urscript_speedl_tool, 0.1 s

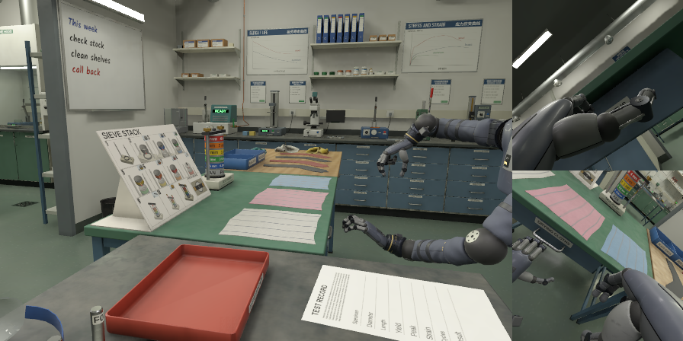R 538 248 1348, 0 100 0, -96 0 28, 50, tips 15 14 124, 23 79 126, 6 79 126, -10 40 66, -21 39 59. L 333 459 1215, -89 38 24, 36 93 -10, 34, tips 109 -34 67, 23 -80 105, 5 -84 111, -14 -78 106, -30 -79 107. Base. Camera 1150, 0 18 98, 100 -1 0

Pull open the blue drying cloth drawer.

speedl(in_tool([0.000, 0.000, 0.000, 0.00, 0.00, 0.00]), a=5) # right
rq_move(121) # right
set_thumb([0.000, 0.000, 0.000]) # right
set_index([0.000, 0.000, 0.000]) # right
set_middle([0.000, 0.000, 0.000]) # right
set_ring([0.000, 0.000, 0.000]) # right
set_little([0.000, 0.000, 0.000]) # right
speedl(in_tool([0.008, -0.013, 0.024, 0.00, 0.00, 0.00]), a=5) # left
rq_move(166) # left
set_thumb([0.000, 0.000, 0.000]) # left
set_index([0.000, 0.000, 0.000]) # left
set_middle([0.000, 0.000, 0.000]) # left
set_ring([0.000, 0.000, 0.000]) # left
set_little([0.003, -0.021, -0.002]) # left
set_base([0.000, 0.000, 0.00])
